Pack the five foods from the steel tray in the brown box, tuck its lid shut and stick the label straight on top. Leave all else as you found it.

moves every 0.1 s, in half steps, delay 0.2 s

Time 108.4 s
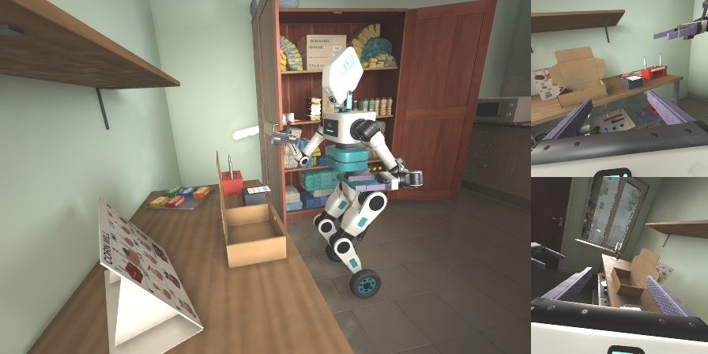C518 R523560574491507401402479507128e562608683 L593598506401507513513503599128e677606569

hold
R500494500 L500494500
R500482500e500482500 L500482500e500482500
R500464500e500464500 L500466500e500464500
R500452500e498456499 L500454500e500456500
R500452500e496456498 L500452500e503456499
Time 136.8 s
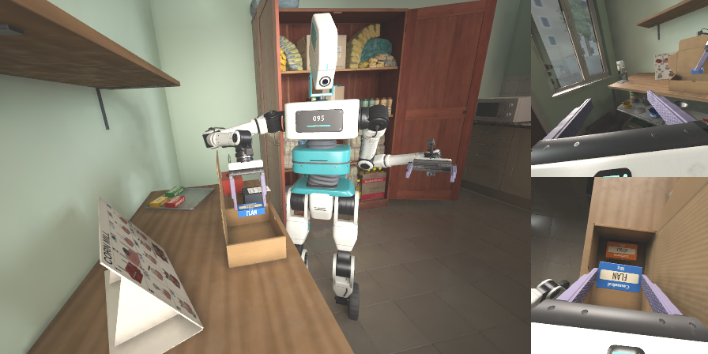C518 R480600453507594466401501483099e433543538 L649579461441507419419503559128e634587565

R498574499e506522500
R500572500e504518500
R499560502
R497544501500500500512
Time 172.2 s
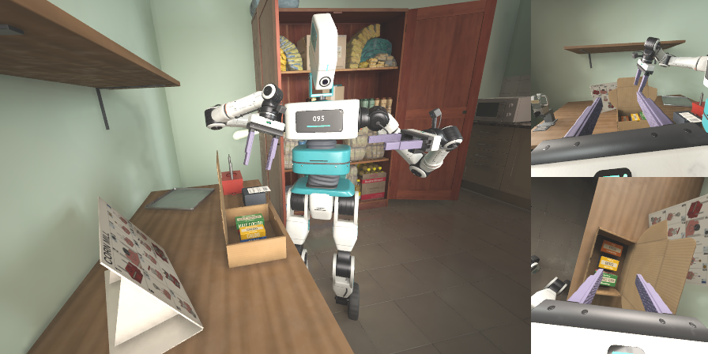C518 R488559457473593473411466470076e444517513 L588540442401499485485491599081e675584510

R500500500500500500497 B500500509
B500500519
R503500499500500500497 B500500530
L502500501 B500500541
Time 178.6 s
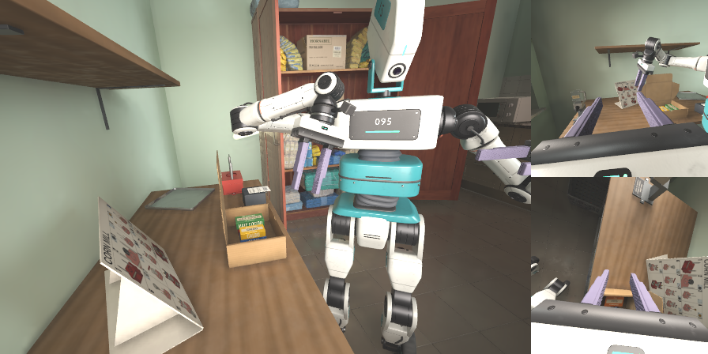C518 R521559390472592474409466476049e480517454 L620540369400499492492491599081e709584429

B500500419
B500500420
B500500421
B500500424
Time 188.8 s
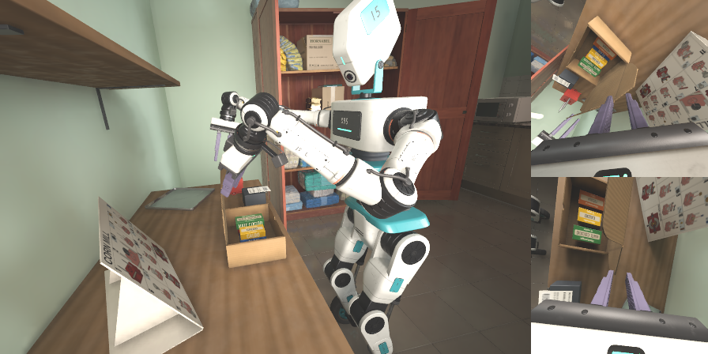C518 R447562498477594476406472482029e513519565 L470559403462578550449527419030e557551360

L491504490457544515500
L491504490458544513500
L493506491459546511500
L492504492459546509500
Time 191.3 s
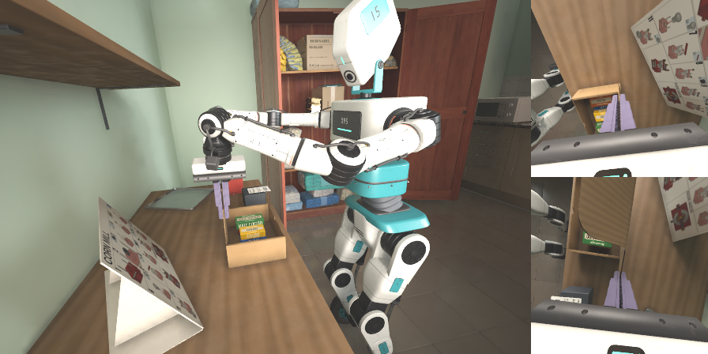C518 R448579494501598481402497482002e508524550 L465579402494598519402497481002e539538377

R526504500498542504500 L524502510500458504500e527524466
R531506498498548506500 L530502512500452504500
R534506497496552505500 L528504516502450505500
R535508493496552505500 L527506518502448505500
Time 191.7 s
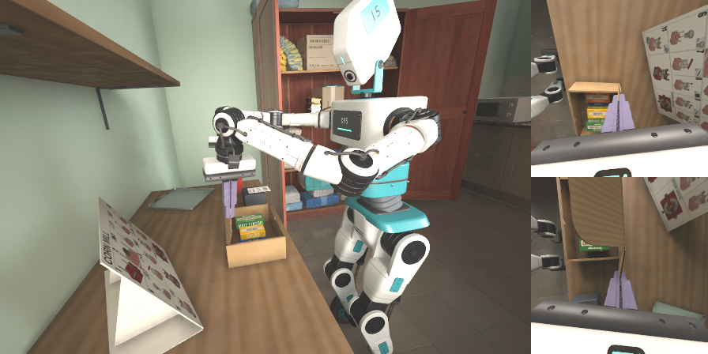C518 R452579495493598480400494507002e510525558 L470579403486598516410494457002e544542371

R534508491495552507500 L526506520503448508500
R535510489493550506500 L526508522503448508500
R531510487493550506500 L523508523505448509500
R532510485491550507500 L520508524505450509500
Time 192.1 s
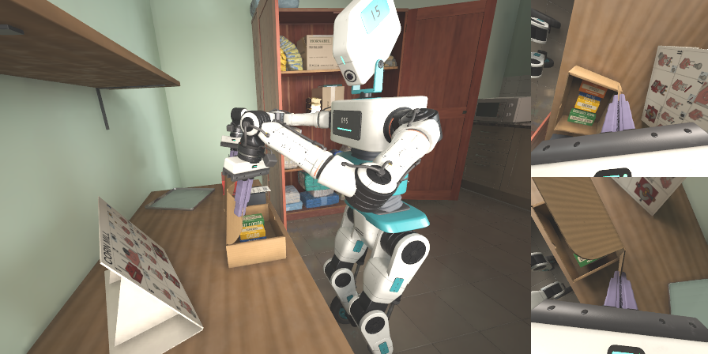C518 R459580494481596481410490541002e514526568 L475580406475596512430490429002e551549365

R529512482491550507500e503498503 L518508525507450509500e506514500
R527512481489548506500 L518508525508450508500e501500498
R526512480487548505500 L515508526510450508500e495502507
R526512479487548505500 L513508525510450508500
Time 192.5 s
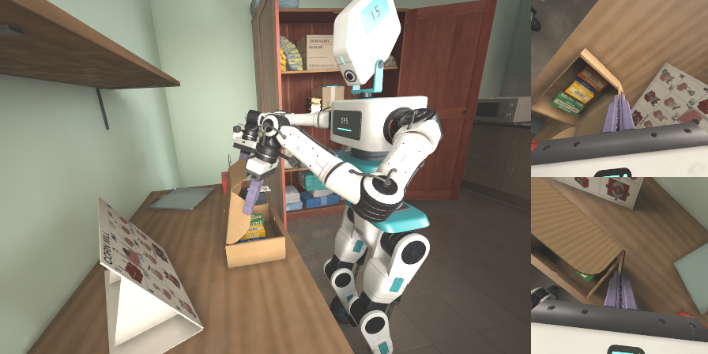C518 R465581491467593484433489574002e515527571 L481582411464593504464490407002e555555364

R525512478486548507500 L513508527511450511500e490514518
R525514478484546508500 L511510524512450514500e490504513
R526520480483542515500 L514516523511456520500e501514509
R528526484483534521500 L520522519509464525500
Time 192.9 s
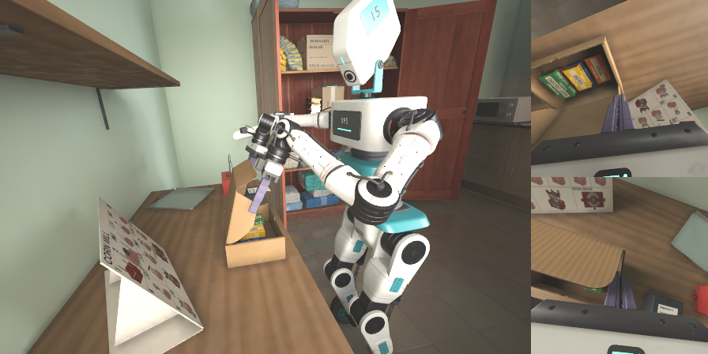C518 R471584486455589490471496596002e514528568 L484584418454589494507497400002e554557366

R529532493487520527500 L522526514504480528500
R528534501491506527500 L523528507497494527500
R524534504495500526500 L523528503494500526500
R522534505496498524500 L521528502494502524500
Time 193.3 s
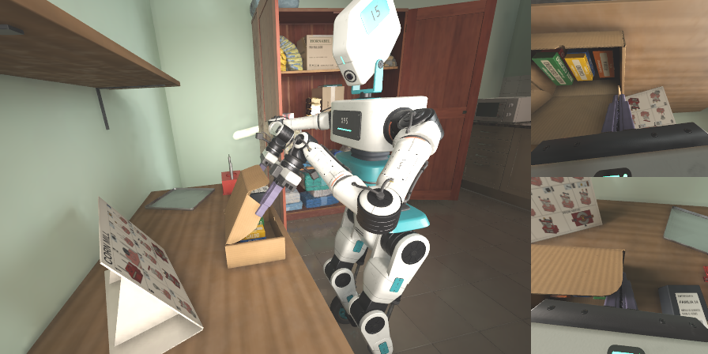C518 R477589484437577491491505599002e513534565 L488590422437577486527505404002e557563367

R517532505499496523500e504528500 L517526501493504521500
R515526506499496517500e500506496 L513520499493504517500e533524494
R510516502499498508500e497498497 L508510501497502507500
Re498498499
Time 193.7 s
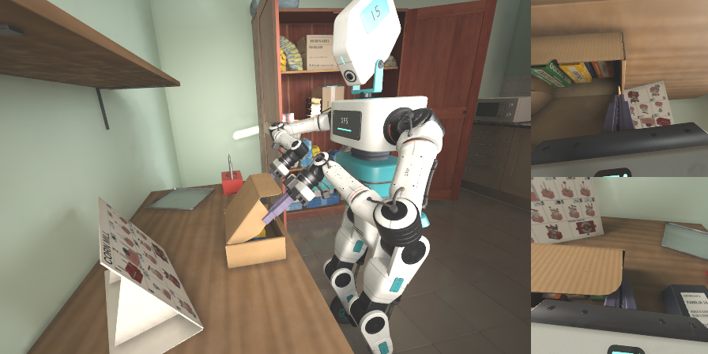C518 R480595485423563487488505599002e514542565 L492596422424563484525505403002e567569363

hold
hold
R500500500500500500500
hold
hold
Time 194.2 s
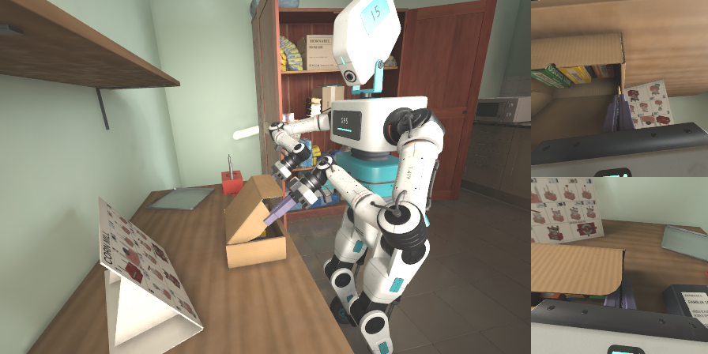C518 R481596485421560487487505599002e514541565 L493597422421559484524505403002e569572363

hold
R500500500500500500500
hold
hold
hold
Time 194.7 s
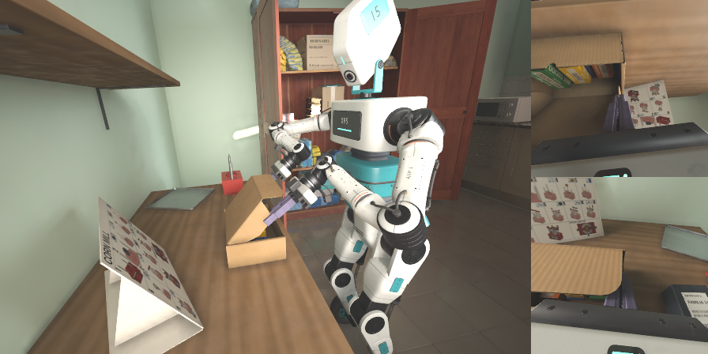C518 R481596485421560487487505599002e514541565 L493597422422560484524505403002e569571363

R500500500500500500522
hold
hold
hold
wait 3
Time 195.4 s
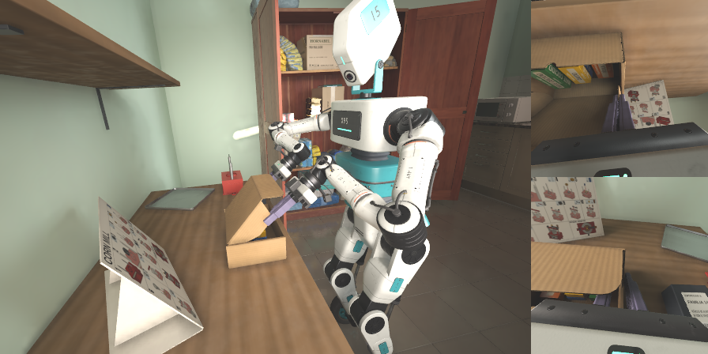C518 R481596485421560487487505599024e513541565 L493597422422560484524505403002e569571363

R510510502502498494500
R524524504507494483500
R534530508509494473500
R537532511509494467500
R528524516508496471500
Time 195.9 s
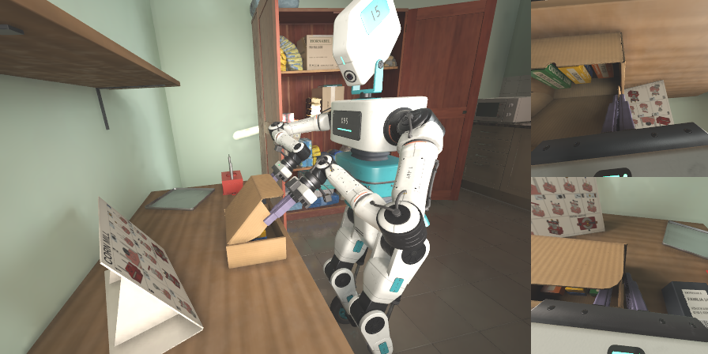C518 R484599485425565487485503599024e514541565 L493597422422560484524505403002e569571363

R513512527506496481500
R499502543503496488500
R490496559e536478563
R487492566e544478566
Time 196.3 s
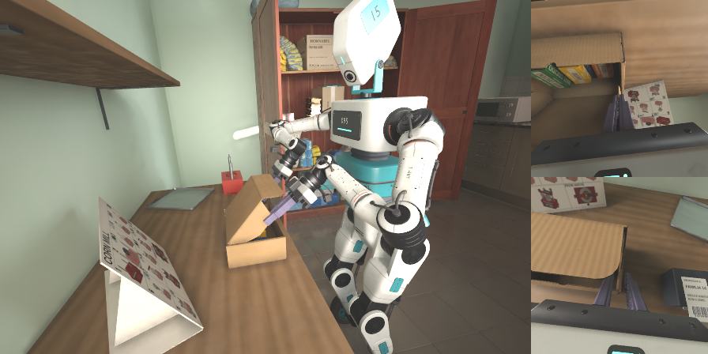C518 R490604489440580489482500598024e515538570 L493597422422560484524505403002e569571363

R488486564500500500503e548482561
R470474557502500496500e542472550
R438458545504500491513
R416450519502500486500
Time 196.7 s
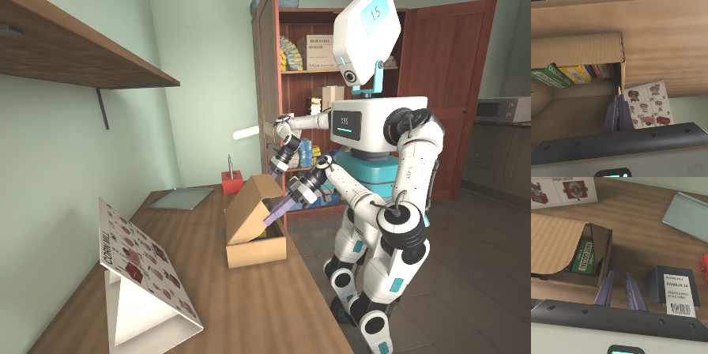C518 R487602503442581489481500598024e525534585 L493597422422560484524505403002e569571363

R406450487498498484517
R404456455494496484500
R407466433489494485515
R418480416488492486500
